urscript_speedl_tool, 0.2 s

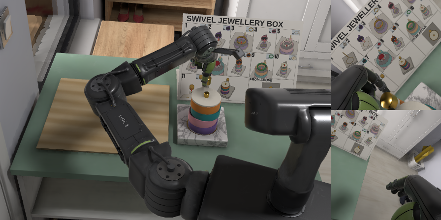R 501 631 771, 0 100 0, 30 0 95, 96, tips 15 -12 123, 21 106 124, 4 106 125, -13 107 122, -28 104 102. L 182 777 1072, 0 100 0, -28 0 -96, 12, tips 14 -30 123, 17 -69 125, 7 -45 63, -10 -43 56, -22 -42 51. Base. Camera 951, 4 65 76, 100 -7 0

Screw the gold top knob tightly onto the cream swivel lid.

speedl(in_tool([0.000, 0.000, 0.000, 0.00, 0.00, 0.00]), a=5) # right
rq_move(0) # right
set_thumb([0.000, 0.000, 0.000]) # right
set_index([0.000, 0.000, 0.000]) # right
set_middle([0.000, 0.000, 0.000]) # right
set_ring([0.000, 0.000, 0.000]) # right
set_little([0.000, 0.000, 0.000]) # right
speedl(in_tool([0.000, 0.000, 0.000, 0.01, 0.02, -1.87]), a=5) # left
rq_move(228) # left
set_thumb([0.000, 0.000, 0.000]) # left
set_index([-0.001, 0.006, -0.001]) # left
set_middle([0.000, 0.000, 0.000]) # left
set_ring([0.000, 0.000, 0.000]) # left
set_little([0.000, 0.000, 0.000]) # left
set_base([0.000, 0.000, 0.00])
